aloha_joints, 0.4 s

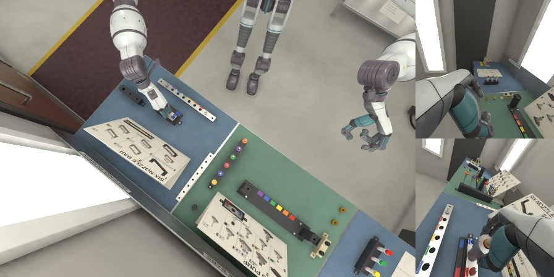R joints 67 66 -57 95 91 -53 -25, 706 -386 978, 0 2 -100, 72 70 1, 42, tips 18 24 153, 34 86 154, 9 87 154. L joints 84 70 -62 119 37 -86 128, 733 405 1214, 60 -22 -77, -35 -94 0, 25, tips 24 -27 133, 25 -89 136, 9 -55 93. Torso joints 531. Base. Camera 990 -75 2014, -18 -6 -98, -25 97 -1
[1.469, 1.213, -1.081, 2.080, 0.648, -1.506, 2.229, 0.21, 0.024, -0.027, 0.133, 0.025, -0.089, 0.136, 0.009, -0.055, 0.093, 1.166, 1.151, -0.999, 1.650, 1.584, -0.929, -0.436, 0.35, 0.018, 0.024, 0.153, 0.034, 0.086, 0.154, 0.009, 0.087, 0.154, 0.531, 0.000, 0.000, 0.000]

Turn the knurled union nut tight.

[1.470, 1.211, -1.081, 2.079, 0.648, -1.508, 2.228, 0.21, 0.024, -0.026, 0.133, 0.025, -0.089, 0.136, 0.009, -0.055, 0.093, 1.162, 1.164, -1.008, 1.684, 1.492, -0.897, -0.268, 0.22, 0.029, 0.062, 0.142, 0.032, 0.067, 0.149, 0.008, 0.069, 0.148, 0.531, 0.000, 0.000, 0.000]
